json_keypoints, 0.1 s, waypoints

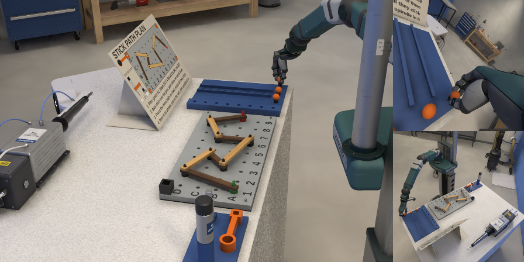R 772 271 949, 0 0 -100, 94 34 0, 16, tips 16 32 124, 23 63 125, 5 63 125. Base. Camera -1090 468 1774, 87 6 -49, 5 -100 -4
{"arm": {"points": [772.1, 271.1, 1069.0, 755.6, 265.0, 948.9, 789.3, 277.2, 949.0], "thumb": [15.6, 31.8, 123.6], "index": [23.2, 62.7, 124.9], "middle": [4.8, 62.7, 124.7]}, "base": [0.0, 0.0, 0.000]}

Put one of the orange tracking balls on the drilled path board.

{"arm": {"points": [761.8, 270.1, 1087.5, 751.7, 266.6, 967.5, 772.3, 274.1, 967.5], "thumb": [18.9, 62.8, 109.6], "index": [21.8, 47.3, 118.7], "middle": [5.5, 47.7, 117.3]}}
